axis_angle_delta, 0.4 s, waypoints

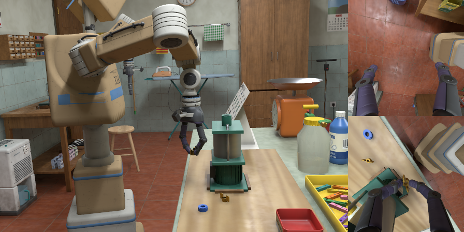R 331 -286 140, -1 0 -100, -60 80 0, 11, tips 0 -14 146, 0 13 146. L 166 714 232, 0 0 -100, 0 -100 0, 126, tips 0 75 146, 0 -74 147. Base. Camera 117 -1365 470, 14 97 -19, 99 -15 -5

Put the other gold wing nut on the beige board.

right position: -0.5 0.1 -8.5; rotation: -0.07 -0.61 -0.79 0.4; gripper: 0.0; thumb: 0.0 0.8 -0.3; index: 0.0 -1.2 -0.5
left position: 0.0 0.0 0.0; rotation: 0.69 -0.72 -0.03 0.1
base: 0.0 0.1 0.0
